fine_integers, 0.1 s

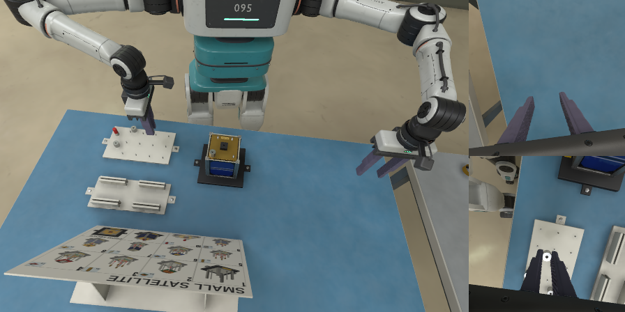R 320 -296 931, 0 0 -100, 99 -14 0, 16. L 559 350 989, 0 0 -100, -20 -98 0, 52. Base. Camera 834 -138 1603, -50 13 -86, 12 99 8
31960,-29582,93072,23715,20542,35,1643,55867,34961,98912,-31225,3185,51,5184,0,0,0

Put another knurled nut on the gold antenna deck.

33945,-26173,95572,20057,24243,21,38,55861,34975,98860,-31234,3186,58,5184,3,0,-1
